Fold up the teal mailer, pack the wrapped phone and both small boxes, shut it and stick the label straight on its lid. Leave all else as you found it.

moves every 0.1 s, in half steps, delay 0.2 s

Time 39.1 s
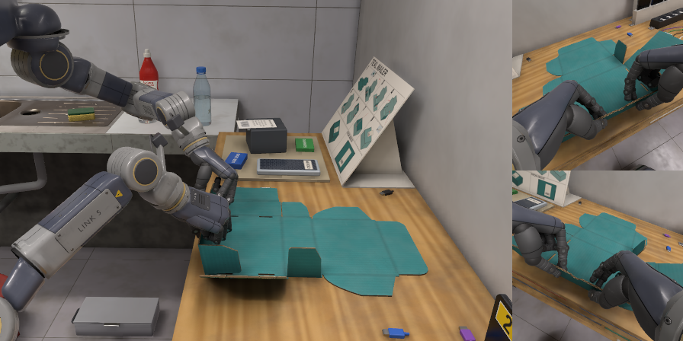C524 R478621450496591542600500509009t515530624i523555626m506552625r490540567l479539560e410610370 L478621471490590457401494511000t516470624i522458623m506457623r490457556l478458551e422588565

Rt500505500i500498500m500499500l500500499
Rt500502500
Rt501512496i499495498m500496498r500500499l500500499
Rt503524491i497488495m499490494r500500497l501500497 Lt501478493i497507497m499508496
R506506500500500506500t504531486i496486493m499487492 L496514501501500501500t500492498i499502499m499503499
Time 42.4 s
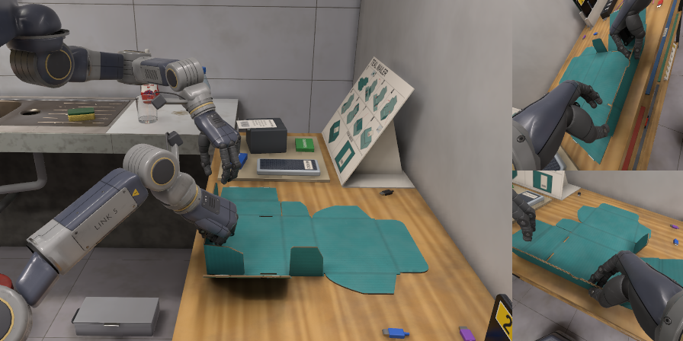C524 R479622450487589543599511509000t516534624i525546624m506546623r490542556l478541551e415607370 L478610496500600500424500565042t515481624i523424626m507425625r490459566l479461559e415568578

hold
hold
hold
L500520500
L501542499e497516497
L513552499
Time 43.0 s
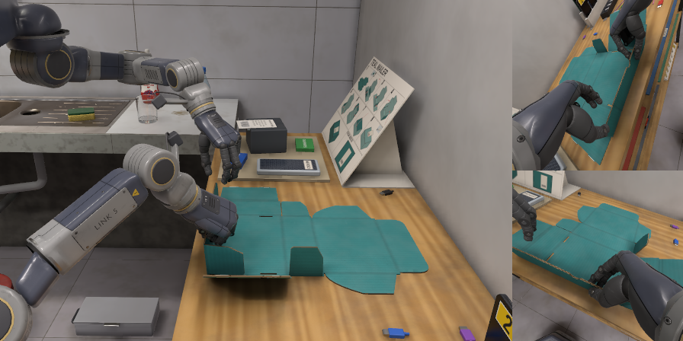C524 R479622450487589543599511509000t516534624i525546624m506546623r490542556l478541551e415607370 L479610496500600500424500565042t515481624i523424626m507425625r490459566l479461559e416567578

L526550498500502500500
L537532492500514500500
L546510484501528499500
L547500474501532499500
L539500463500532500500e550494466
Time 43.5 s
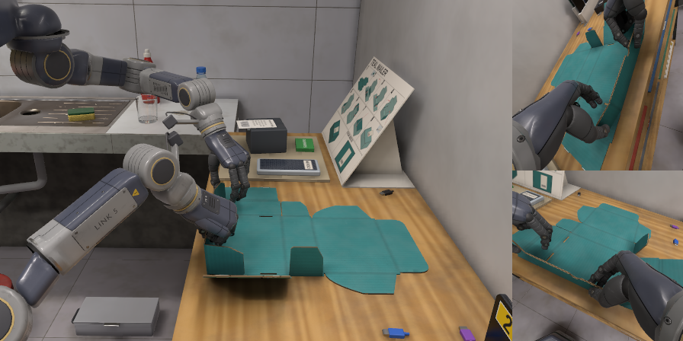C524 R479622450487589543599511509000t516534624i525546624m506546623r490542556l478541551e415607370 L485622495500600500429500571043t516482624i523424626m507425625r490459566l479461559e418573576

L527498453499534499500t498499500e548498463
L514498445499534499500t498498500e545504460
L500500442500534500500e541504461
L486500442500534500500t499497500e535504464
L472500447500534500500e525502474
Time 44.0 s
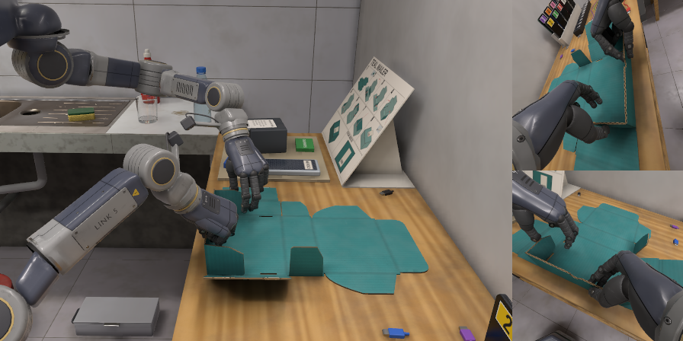C524 R479622450487589543599511509000t516534624i525546624m506546623r490542556l478541551e415607370 L492621484500600500452500588044t515483624i523424626m507425625r490459566l479461559e431572566

L460500455500532500500t500497500
L461500468500526500500t501497500
L472500482500516500500
L499498501500498500500t502498500
L525498520500482500500
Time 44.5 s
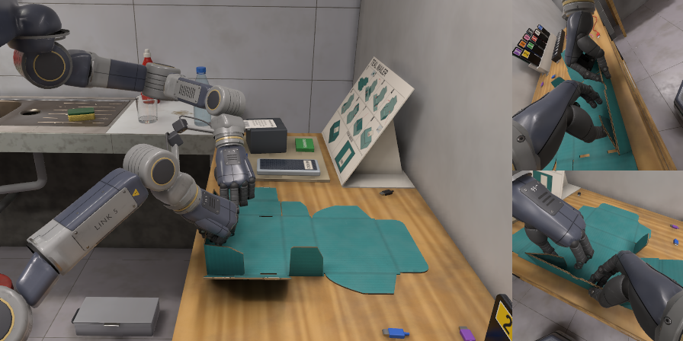C524 R479622450487589543599511509000t516534624i525546624m506546623r490542556l478541551e415607370 L484621471500600500482500598042t513481625i523424626m507425625r490459566l479461559e437573560

L540492539497470500500
L540480550497464500500
L528462553492466497500t501501500e468486539
L521448551485470493500e456492544
L531450553480472488500e454504538
